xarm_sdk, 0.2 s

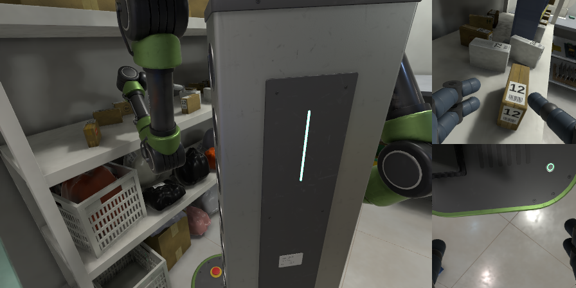R 32 -219 446, 0 0 -100, 100 0 0, 126, tips 0 -75 146, 12 74 147, -12 74 147. L 559 232 936, 83 -41 -38, -42 -90 6, 52, tips 0 35 145, 12 -34 147, -12 -34 147. Base. Camera -450 153 1114, 91 -8 -41, -11 -99 -6
right.set_servo_cartesian([31.8, -218.7, 445.5, -180.0, 0.0, 89.9])
right.set_gripper_position(850)
right.move_thumb(0.0, -74.8, 145.6)
right.move_index(11.5, 73.6, 146.7)
right.move_middle(-11.5, 73.6, 146.7)
left.set_servo_cartesian([559.1, 232.3, 936.3, 171.1, -67.7, -16.8])
left.set_gripper_position(348)
left.move_thumb(0.0, 34.8, 145.3)
left.move_index(11.5, -34.0, 146.9)
left.move_middle(-11.5, -33.9, 146.8)
base.move(0.0, 0.0, 0.0)

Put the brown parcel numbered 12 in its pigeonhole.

right.set_servo_cartesian([31.7, -218.5, 445.6, -180.0, 0.0, 89.9])
left.set_servo_cartesian([573.1, 204.7, 926.0, 179.0, -69.9, -32.2])
left.set_gripper_position(352)
left.move_thumb(0.0, 34.4, 145.3)
left.move_index(11.5, -34.3, 147.0)
left.move_middle(-11.5, -34.3, 146.9)
base.move(0.1, -0.1, 0.0)
